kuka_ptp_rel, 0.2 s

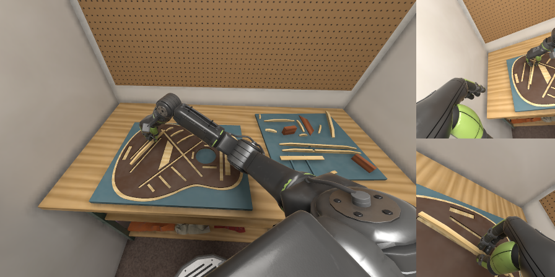R joints 53 14 -39 76 42 -72 -2, 616 -54 953, 4 3 -100, 80 60 5, 4, tips 16 37 125, 24 56 126, 6 56 126, -10 42 57, -22 41 52. L joints -2 118 36 109 121 -71 29, 390 284 1287, -5 -16 -99, -99 17 2, 96, tips 15 12 123, 21 -106 124, 4 -106 125, -13 -107 122, -28 -104 102. Torso joints 462. Base. Head -29 46. Camera 93 -38 1433, 61 -34 -72, -48 -88 0

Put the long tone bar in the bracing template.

R: PTP_REL {A1 0.26, A2 -2.77, A3 -0.94, A4 -5.16, A5 0.01, A6 3.51, A7 -2.65}
R: GRIP(0.0)
